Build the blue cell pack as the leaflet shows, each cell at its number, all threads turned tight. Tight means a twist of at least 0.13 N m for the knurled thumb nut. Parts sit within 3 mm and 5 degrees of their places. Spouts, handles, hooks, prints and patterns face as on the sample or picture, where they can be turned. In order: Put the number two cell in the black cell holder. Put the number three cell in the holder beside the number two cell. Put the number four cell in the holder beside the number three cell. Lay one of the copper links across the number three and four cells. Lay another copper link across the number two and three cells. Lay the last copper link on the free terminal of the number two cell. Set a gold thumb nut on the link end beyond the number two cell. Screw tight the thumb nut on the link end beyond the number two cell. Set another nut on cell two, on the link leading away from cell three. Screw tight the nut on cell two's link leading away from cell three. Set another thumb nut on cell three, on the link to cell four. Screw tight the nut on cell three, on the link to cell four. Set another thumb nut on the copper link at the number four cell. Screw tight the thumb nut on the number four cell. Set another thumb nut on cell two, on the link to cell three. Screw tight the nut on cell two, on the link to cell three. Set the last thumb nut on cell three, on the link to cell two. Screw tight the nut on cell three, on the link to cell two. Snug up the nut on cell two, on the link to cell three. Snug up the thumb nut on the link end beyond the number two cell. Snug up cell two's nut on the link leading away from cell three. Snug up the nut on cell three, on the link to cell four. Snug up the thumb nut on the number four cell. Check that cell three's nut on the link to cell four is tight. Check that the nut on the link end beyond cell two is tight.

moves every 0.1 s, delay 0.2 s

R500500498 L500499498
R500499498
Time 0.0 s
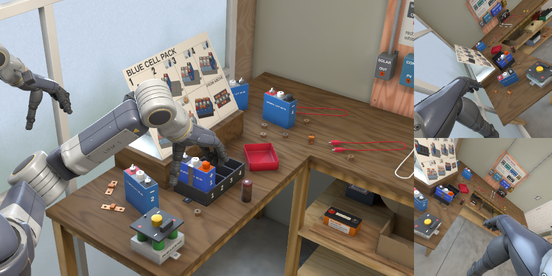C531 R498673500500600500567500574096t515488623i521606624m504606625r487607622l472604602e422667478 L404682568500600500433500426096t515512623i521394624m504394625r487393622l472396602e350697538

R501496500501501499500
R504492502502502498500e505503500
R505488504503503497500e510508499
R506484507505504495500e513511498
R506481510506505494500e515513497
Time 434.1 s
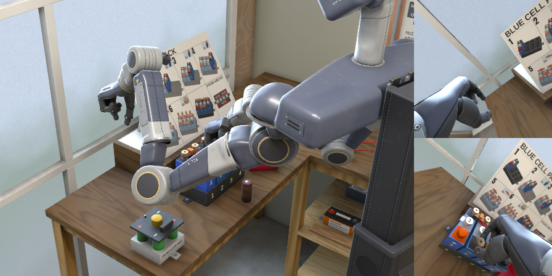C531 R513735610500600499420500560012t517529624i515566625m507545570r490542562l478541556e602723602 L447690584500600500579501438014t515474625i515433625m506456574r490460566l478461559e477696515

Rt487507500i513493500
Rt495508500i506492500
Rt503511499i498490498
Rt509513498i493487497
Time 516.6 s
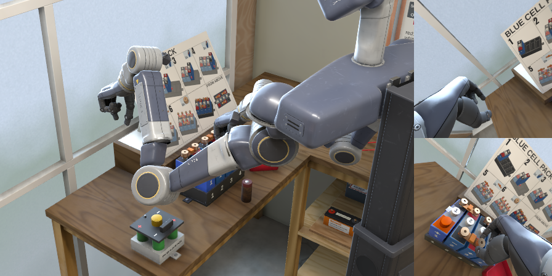C531 R520735620500600500420500560010t516529624i515564625m507545570r490542562l479541556e609724605 L447690584500600500579501438014t515474625i515433625m506456574r490460566l478461559e477696515

Rt486504500i513496500
Rt486507500i512493500
Rt494508500i506492500
Rt503510499i498490498
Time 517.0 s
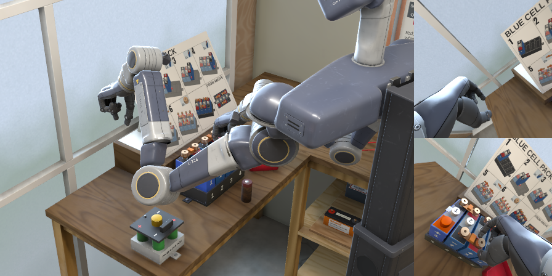C531 R520735620500600500420500560011t505529624i526563625m507545570r490542562l479541556e609724605 L447690584500600500579501438014t515474625i515433625m506456574r490460566l478461559e477696515

Rt509512498i493486496
Rt511508499i493488496
Rt510506499
Rt511506499
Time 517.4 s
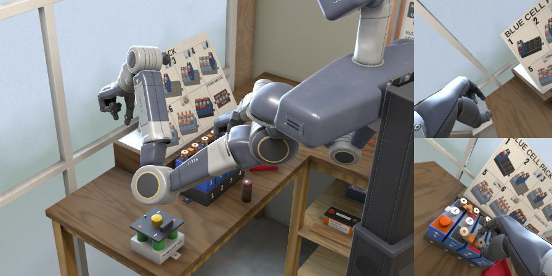C531 R520735621500600500420500560000t503537624i527556625m507545570r490542562l479541556e609724605 L447690584500600500579501438014t515474625i515433625m506456574r490460566l478461559e477696515

Rt511507498i495491496
Rt511507498i494491496
Rt512508497i494491495
Ri495490495
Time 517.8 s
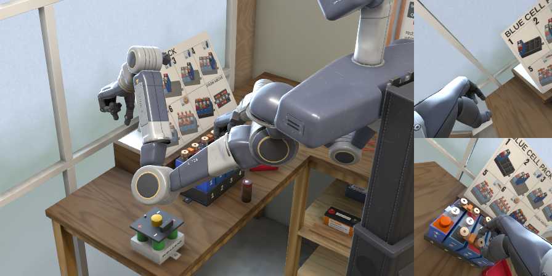C531 R520735621500600500420500560002t506535624i525558625m507545570r490542562l479541556e609724605 L447690584500600500579501438014t515474625i515433625m506456574r490460566l478461559e477696515

Rt511511496i496488495
hold
Rt505499500i498500500
Rt503497500i499502500
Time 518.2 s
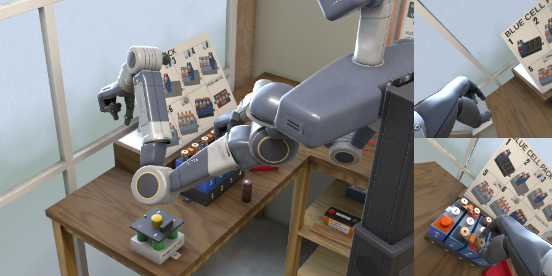C531 R520735620500600500420500560006t512532624i518561625m507545570r490542562l479541556e609724605 L447690584500600500579501438014t515474625i515433625m506456574r490460566l478461559e477696515

Rt501495500i499504500
Rt499496500i501503500
Rt493498500i507501500
Rt488503500i512497500
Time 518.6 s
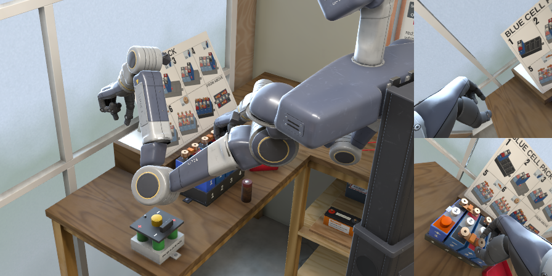C531 R520735620500600500420500560012t516528624i515565625m507545570r490542562l479541556e609724605 L447690584500600500579501438014t515474625i515433625m506456574r490460566l478461559e477696515

Rt486506500i513493500
Rt490508500i508492499
Rt499509499i501491498
Rt507512499i495488497
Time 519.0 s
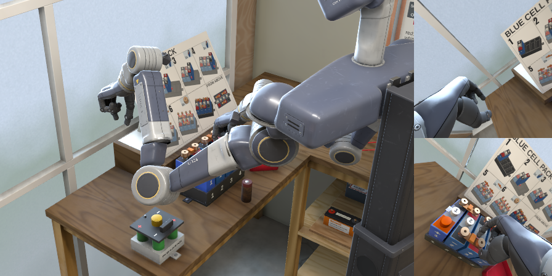C531 R520735620500600500420500560008t503530624i528562625m507545570r490542562l479541556e609724605 L447690584500600500579501438014t515474625i515433625m506456574r490460566l478461559e477696515

Rt510512498i492485495
Rt510507499i494490497
Rt510506499
Rt511506498i495491496
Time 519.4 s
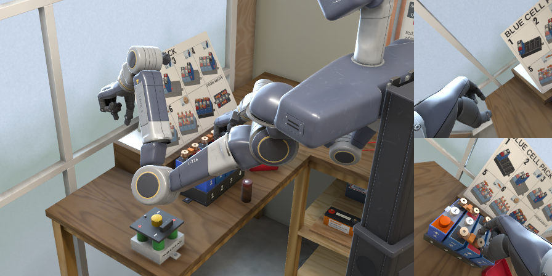C531 R520735621500600500420500560000t504537624i527556625m507545570r490542562l479541556e609724605 L447690584500600500579501438014t515474625i515433625m506456574r490460566l478461559e477696515

Rt512507498i495491496
Rt512508497i494491495
Rt512509497i495490495
Rt511510496i495489495
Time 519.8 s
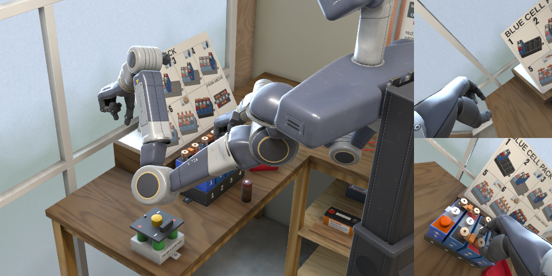C531 R520735621500600500420500560002t506535624i524558625m507545570r490542562l479541556e609724605 L447690584500600500579501438014t515474625i515433625m506456574r490460566l478461559e477696515

Rt510511496
Rt509512496
Rt503498500i498501500
Rt502495500i499504500
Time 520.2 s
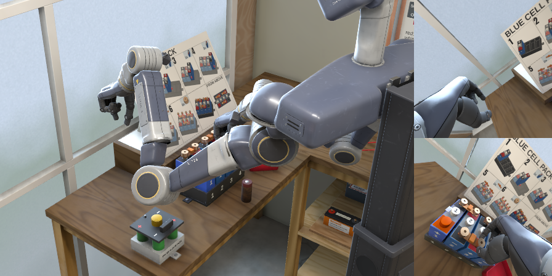C531 R520735620500600500420500560007t514532624i517561625m507545570r490542562l479541556e609724605 L447690584500600500579501438014t515474625i515433625m506456574r490460566l478461559e477696515

Rt500495500
Rt496496500i504502500
Rt489501500i509499500
Rt486505500i513495500
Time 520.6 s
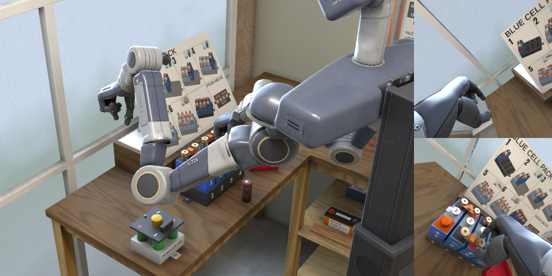C531 R520735620500600500420500560013t516527624i516565625m507545570r490542562l479541556e609724605 L447690584500600500579501438014t515474625i515433625m506456574r490460566l478461559e477696515

Rt487507500i511493500
Rt496509500i505492499
Rt504511499i497489497
Rt510513498i493486495
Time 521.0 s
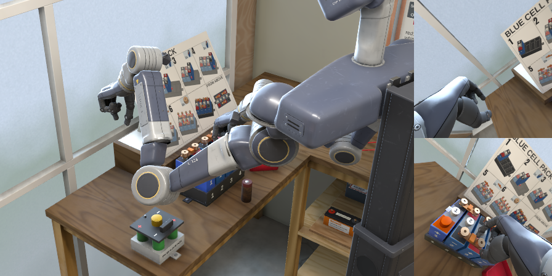C531 R520735621500600500420500560007t501531624i530561625m507545570r490542562l479541556e609724605 L447690584500600500579501438014t515474625i515433625m506456574r490460566l478461559e477696515

Rt511507499i493488496
hold
Rt511506499i495491497
Rt511506498i495491496
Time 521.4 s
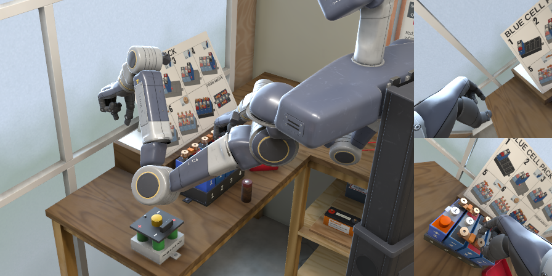C531 R520735621500600500420500560000t504537624i527557625m507545570r490542562l479541556e609724605 L448690584500600500579501438014t515474625i515433625m506456574r490460566l478461559e477696515

Rt511507497i494491495
Rt512508497i494490495
Rt512510497i495490496
Ri496489496
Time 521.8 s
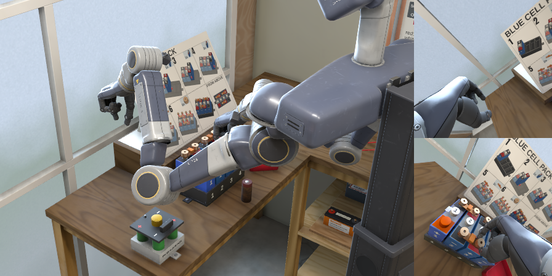C531 R520735621500600500420500560003t507534624i524558625m507545570r490542562l479541556e609724605 L447690584500600500579501438014t515474625i515433625m506456574r490460566l478461559e477696515

Rt510512496
Rt504499500i497500500
Rt503496500i499502500
Rt501495500i499504500
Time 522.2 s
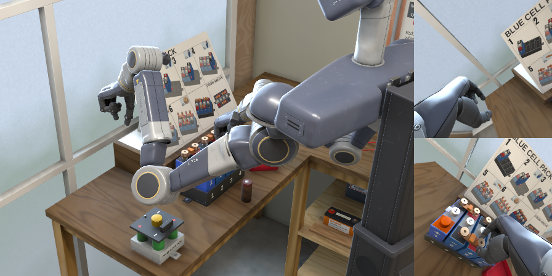C531 R520735620500600500420500560007t515532624i516562625m507545570r490542562l479541556e609724605 L447690584500600500579501438014t515474625i515433625m506456574r490460566l478461559e477696515

Rt498496499i502503499
Rt491499499i507500499
Rt486503500i512496500
R501500500t486507500i513493500
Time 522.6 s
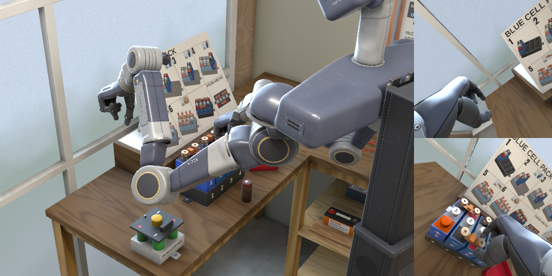C531 R520735620500600500420500560013t515527624i516565625m507545570r490542562l479541556e609724605 L447690584500600500579501438014t515474625i515433625m506456574r490460566l478461559e477696515

Rt493508500i508493500
Rt501510499i500491498
Rt508512499i494487497
Rt510511498i492485495
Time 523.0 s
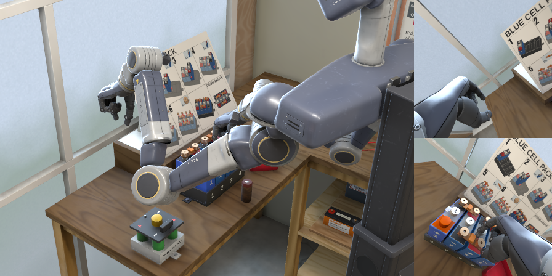C531 R520735621500600500420500560004t501534624i530560625m507545570r490542562l479541556e609724605 L447690584500600500579501438014t515474625i515433625m506456574r490460566l478461559e477696515

Rt510507499i494491497
Rt511506499
hold
Rt512507498i495491496
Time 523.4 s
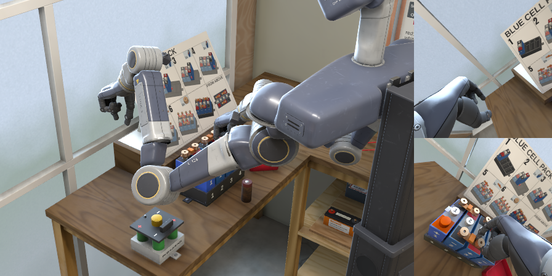C531 R520735621500600500420500560000t504537624i526557625m507545570r490542562l479541556e609724605 L447690584500600500579501438014t515474625i515433625m506456574r490460566l478461559e477696515

Rt512508497i494491495
Rt513509496
Ri496489495
Rt510512496
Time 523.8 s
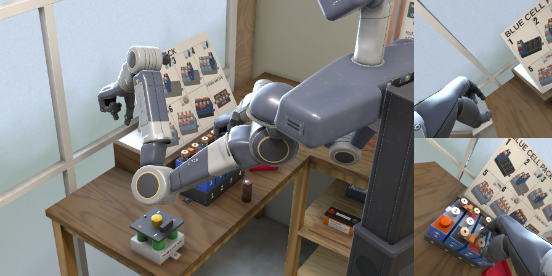C531 R520735620500600500420500560005t508533624i521560625m507545570r490542562l479541556e609724605 L447690584500600500579501438014t515474625i515433625m506456574r490460566l478461559e477696515

Ri499488496
Rt504498500i498502500
Rt502495500i498504500
Rt500495500i500504500
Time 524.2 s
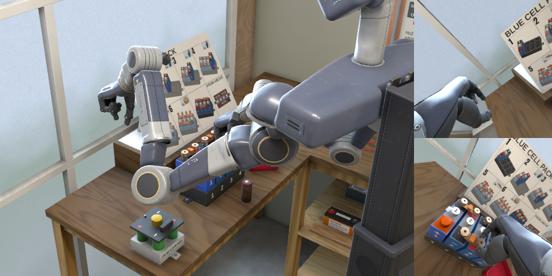C531 R520735620500600500420500560007t515532624i516561625m507545570r490542562l479541556e609724605 L447690584500600500579501438014t515474625i515433625m506456574r490460566l478461559e477696515

Rt494497500i505502500
Rt489501500i511498500
Rt486506500i513494500
Rt490508500i510492499
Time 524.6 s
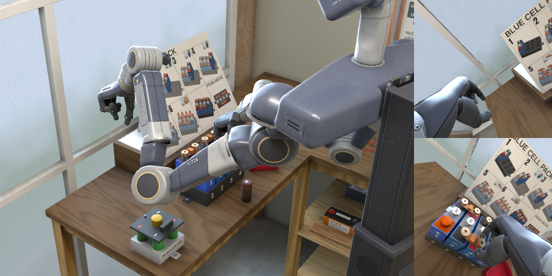C531 R520735620500600500420500560013t513527624i518565625m507545570r490542562l479541556e609724605 L447690584500600500579501438014t515474625i515433625m506456574r490460566l478461559e477696515

Rt497509500i502491499
Rt506511499i496488497
Rt509512498i492485495
Rt511507499i494489496
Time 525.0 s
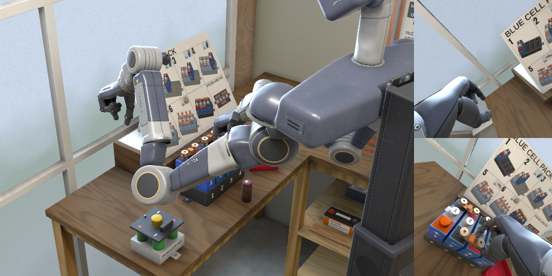C531 R520735621500600500420500560002t502535624i530560625m507545570r490542562l479541556e609724605 L447690584500600500579500438014t515474625i515433625m506456574r490460566l478461559e477696515

hold
Rt511506499i495492497
Rt511507498i494491496
Rt512508497
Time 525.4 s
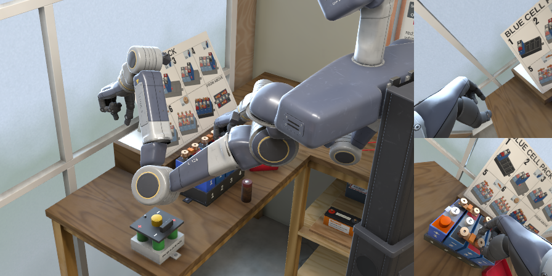C531 R520735621500600500420500560000t505536624i527556625m507545570r490542562l479541556e609724605 L447690584500600500579501438014t515474625i515433625m506456574r490460566l478461559e477696515

Rt512509496i494490495
Rt512510496
Rt511511496i496489495
hold
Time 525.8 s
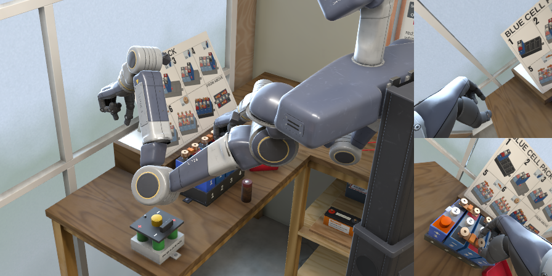C531 R520735620500600500420500560005t509533624i520560625m507545570r490542562l479541556e609724605 L447690584500600500579501438014t515474625i515433625m506456574r490460566l478461559e477696515

Rt504499500i498500500
Rt502496500i499503500
Rt501495500i500504500
Rt496496500i503502499
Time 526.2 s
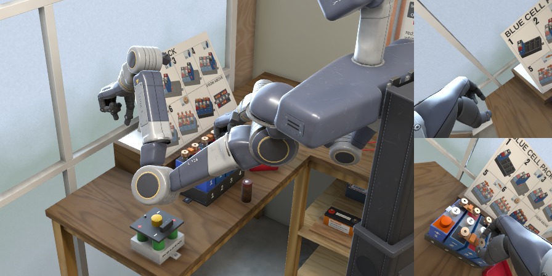C531 R520735620500600500420500560008t516531624i515562625m507545570r490542562l479541556e609724605 L447690584500600500579501438014t515474625i515433625m506456574r490460566l478461559e477696515

Rt491499500i509500500
Rt486504500i513496500
Rt487507500i512493500
Rt494509500i506492499
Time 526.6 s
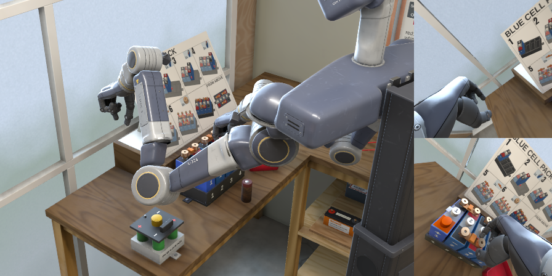C531 R520735620500600500420500560013t511527624i521565625m507545570r490542562l479541556e609724605 L447690584500600500579501438014t515474625i515433625m506456574r490460566l478461559e477696515

Rt503510499i498490498
Rt509512498i493486496
R502500498t511508499
Ri495491497
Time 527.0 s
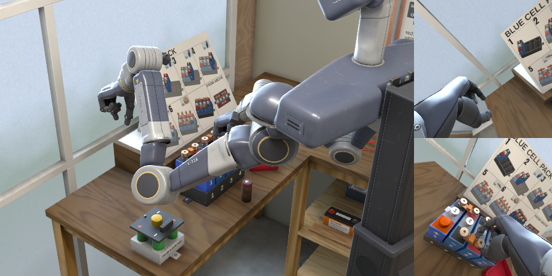C531 R520735621500600500420500560001t503536624i529558625m507545570r490542562l479541556e609724605 L447691584500600500579500438014t515474625i515433625m506456574r490460566l478461559e477696515

Rt510506499
Rt510507498i494491496
Rt511507498i494491496
Rt512508497i494491495
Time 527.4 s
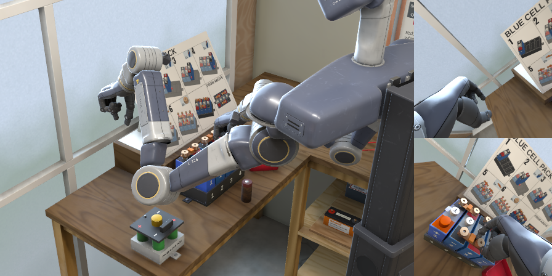C531 R520735621500600500420500560000t505536624i526557625m507545570r490542562l479541556e609724605 L447690584500600500579501438014t515474625i515433625m506456574r490460566l478461559e477696515

Rt512509496i495490495
Rt512511496i496489495
Ri497488496
Rt505499500i497500500
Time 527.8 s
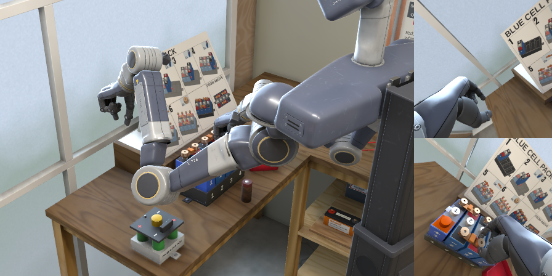C531 R520735620500600500420500560005t510533624i521560625m507545570r490542562l479541556e609724605 L447690584500600500579501438014t515474625i515433625m506456574r490460566l478461559e477696515

Rt502497500i498502500
Rt501495500i499504500
Rt498496500i501503499
Rt493498500i506501500
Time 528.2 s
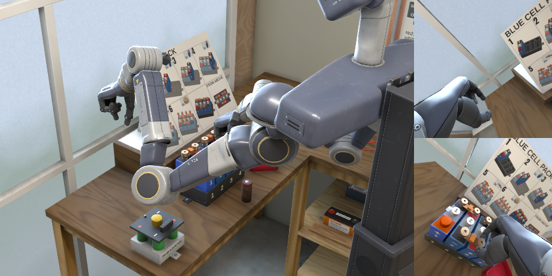C531 R520735620500600500420500560010t516530624i515563625m507545570r490542562l479541556e609724605 L447690584500600500579501438014t515474625i515433625m506456574r490460566l478461559e477696515

Rt488502500i512497500
Rt486506500i513494500
Rt491508500i509492500
Rt499510500i501491499
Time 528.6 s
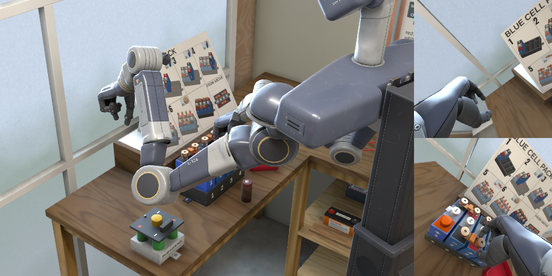C531 R520735620500600500420500560013t510527624i521565625m507545570r490542562l479541556e609724605 L447690584500600500579501438014t515474625i515433625m506456574r490460566l478461559e477696515

Rt507512499i495488497
Rt510512498i492485495
Rt511507499i495490497
Ri495491497
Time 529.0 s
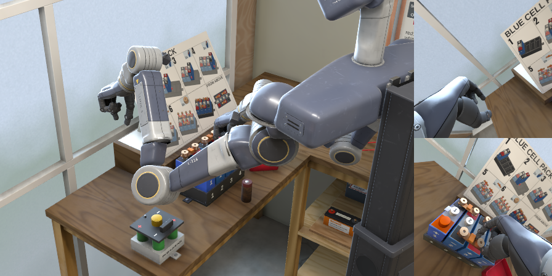C531 R520735621500600500420500560000t503537624i528557625m507545570r490542562l479541556e609724605 L447690584500600500579500438014t515474625i515433625m506456574r490460566l478461559e477696515

Rt511506498i495491496
Rt511507497i494491495
Rt512508497i494491495
Rt512509497i494490495
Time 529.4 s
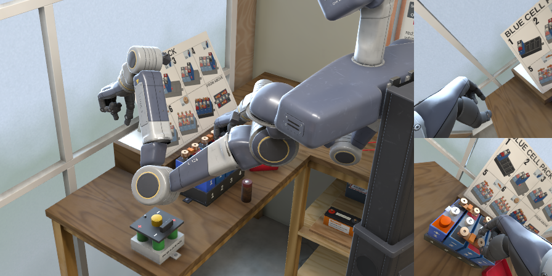C531 R520735621500600500420500560001t505535624i525558625m507545570r490542562l479541556e609724605 L447690584500600500579501438014t515474625i515433625m506456574r490460566l478461559e477696515

Rt512510497
Rt510512496i497488496
Rt508512496
Rt503498500i498501500
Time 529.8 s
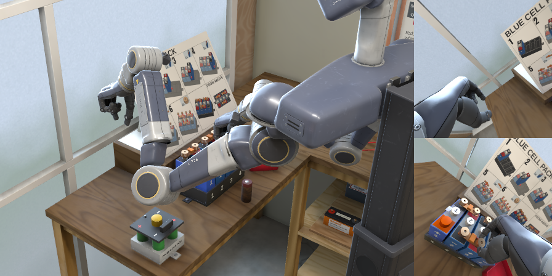C531 R520735620500600500420500560006t513532624i518561625m507545570r490542562l479541556e609724605 L447690584500600500579501438014t515474625i515433625m506456574r490460566l478461559e477696515

Rt502495500i499503500
Ri500504499
Rt495496499i504502499
Rt489500500i510499500
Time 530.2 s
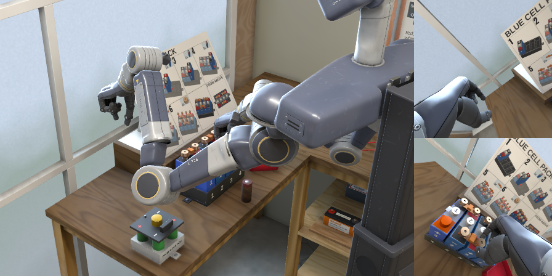C531 R520735620500600500420500560011t516529624i515564625m507545570r490542562l479541556e609724605 L447690584500600500579501438014t515474625i515433625m506456574r490460566l478461559e477696515

Rt485505500i513495500
Rt487507500i511493500
Rt496509500i504492499
Rt505511499i497489498
